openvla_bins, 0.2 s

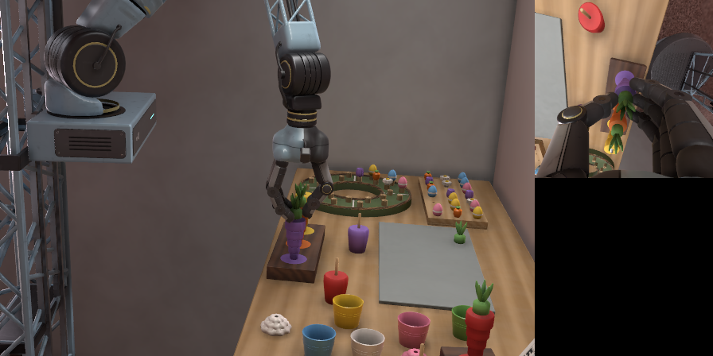R 63 60 1489, -3 95 30, -100 -3 -1, 22, tips 0 -21 176, 30 17 177, 0 24 179, -30 17 177. Base. Camera 636, 3 -96 -29

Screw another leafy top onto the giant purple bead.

127 128 127 125 194 149 11 128 130 128 128 127 128 128 126 127 128 127 128 128 128 128
